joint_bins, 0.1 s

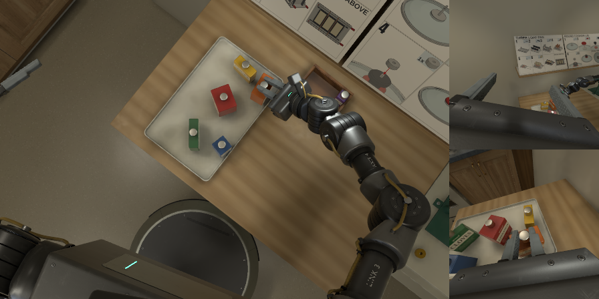R joints 63 20 -100 65 -14 13 -119, 631 -15 933, 26 77 -58, 95 -32 0, 21. L joints -19 59 65 139 -53 8 -99, 420 416 1383, 86 -50 -7, -50 -83 -26, 110. Torso joints 905. Camera 285 -33 2123, 12 5 -99, 37 -93 0

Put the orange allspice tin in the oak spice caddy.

127 132 131 140 129 111 135 0 128 128 128 128 128 128 128 255 128
